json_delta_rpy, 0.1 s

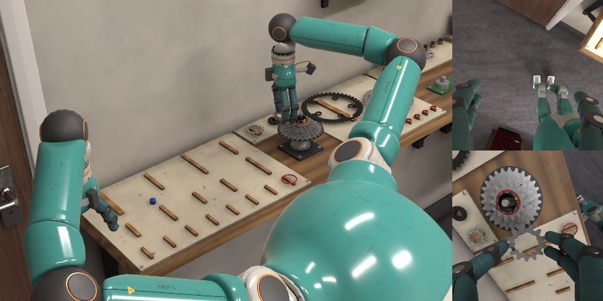R 397 -515 980, 0 0 -100, -71 71 0, 50, tips 0 -36 145, 12 32 147, -12 31 147. L 399 252 1105, 0 0 -100, 0 -100 0, 126, tips 0 75 145, 12 -74 147, -12 -74 147. Base. Camera -331 964 1913, 44 -72 -53, -87 -50 -5

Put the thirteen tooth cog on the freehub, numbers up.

{"right": {"position": {"x": -6.3, "y": -17.7, "z": -3.5}, "rotation": {"roll": -0.1, "pitch": 0.0, "yaw": 1.2}, "grip": 0.28}}
